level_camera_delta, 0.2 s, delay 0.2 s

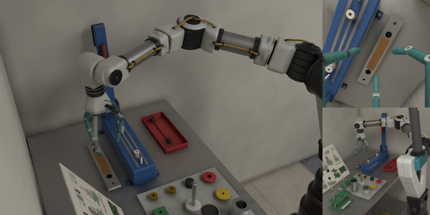R -206 799 941, 1 100 0, -92 1 -39, 78, tips 0 -45 199, 39 22 199, -39 23 199. Base. Camera 918, -1 57 82, 100 1 0

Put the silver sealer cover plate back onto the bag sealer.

R476559503500495501501t500500500i500500500m500500500 B500500500
